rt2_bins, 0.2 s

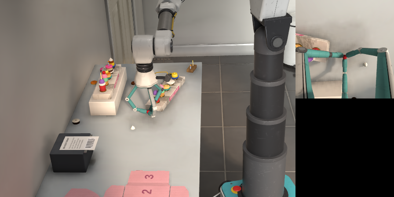R 414 -114 0, 0 0 -100, 76 65 0, 10, tips 0 -11 167, 10 5 167, -10 6 167. Base. Camera 589 1445 964, -10 -87 -49, -99 15 -8

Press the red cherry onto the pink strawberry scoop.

0 115 106 154 128 128 137 255 128 128 128 128 128 128 128 128 128 128 128 128
